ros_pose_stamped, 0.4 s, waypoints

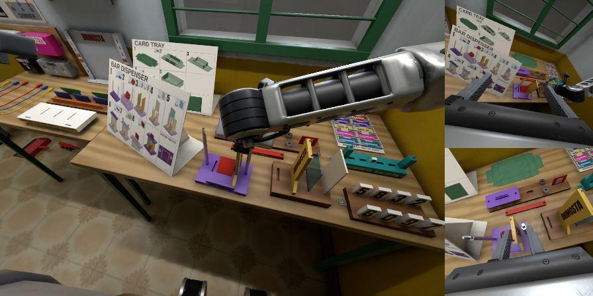R 431 -17 214, 59 -10 -80, -18 -98 0, 32. L 319 316 446, 77 -41 -50, -33 -91 24, 110. Base. Camera 118 10 528, 65 8 -75, 12 -99 0
right_pose: {position: {x: 0.4314, y: -0.0171, z: 0.2139}, orientation: {x: 0.944, y: -0.085, z: 0.316, w: 0.027}}
right_gripper: {position: 0.0318}
left_pose: {position: {x: 0.3194, y: 0.3157, z: 0.4459}, orientation: {x: 0.860, y: -0.090, z: 0.465, w: 0.188}}
left_gripper: {position: 0.1100}
base: {forward: 0.0000, left: 0.0000, turn_left: 0.000}

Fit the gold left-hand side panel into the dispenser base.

right_pose: {position: {x: 0.4287, y: -0.1232, z: 0.2231}, orientation: {x: 0.945, y: -0.068, z: 0.318, w: 0.025}}
left_pose: {position: {x: 0.3194, y: 0.3152, z: 0.4461}, orientation: {x: 0.860, y: -0.090, z: 0.465, w: 0.187}}
